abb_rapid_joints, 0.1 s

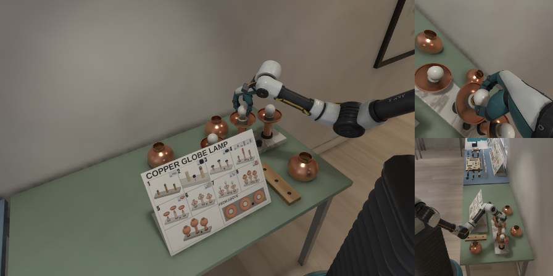R joints 29 27 83 6 -81 32, 547 -475 234, 0 1 -100, 79 -61 -1, 36, tips 15 20 124, 24 71 125, 6 71 125, -10 43 56, -22 42 51. Torso joints 454. Base. Camera 467 458 857, 19 -75 -64, -98 -21 -5
MoveAbsJ [28.6,27.3,82.8,6.0,-80.9,31.9], vmax, fine, tool0;
g_MoveTo 36.1;
Set_thumb [15.4,19.9,124.3];
Set_index [24.1,70.7,125.5];
Set_middle [6.0,71.5,124.6];
Set_ring [-9.8,42.7,55.6];
Set_little [-21.7,41.8,50.7];
Set_torso [454.4];
Set_base [0.0,0.0,0.0];

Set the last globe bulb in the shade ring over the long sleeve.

MoveAbsJ [36.2,19.0,70.9,-16.6,-89.8,58.5], vmax, fine, tool0;
g_MoveTo 21.7;
Set_thumb [16.9,41.9,119.2];
Set_index [22.5,60.5,123.3];
Set_middle [5.5,62.5,121.9];
Set_ring [-9.9,42.9,55.2];
Set_little [-21.2,41.5,51.0];
Set_base [0.0,-0.1,0.0];
